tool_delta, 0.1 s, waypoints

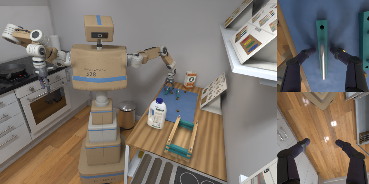R -526 505 844, 0 100 -1, 73 0 -69, 62, tips 0 -40 146, 0 39 147. L 378 810 1486, 0 100 -1, 90 0 -44, 33, tips 0 25 146, 0 -25 147. Base. Camera 837, 4 50 87, 100 -7 0

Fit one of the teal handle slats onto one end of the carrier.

R500500500500500500501t500500500i500501500 L501500500500500500501t500500500i500500500 B500500500
